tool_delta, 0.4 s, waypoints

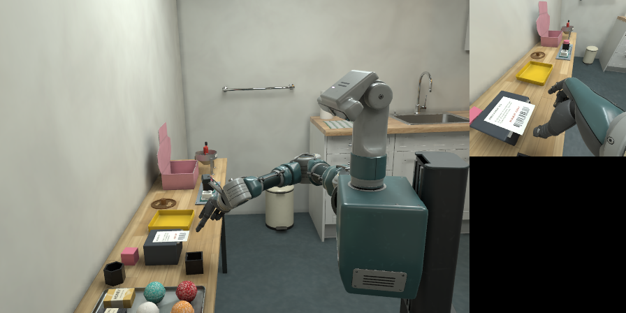R -140 564 1212, -62 79 2, 2 -1 100, 57, tips 15 -2 125, 16 96 126, 7 43 74, -10 41 66, -21 39 60. Base. Camera 1501, -1 27 96, 100 4 0

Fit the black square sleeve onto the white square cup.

R470386512507502493501t500499500i500500500m500500500r500500499l501500499
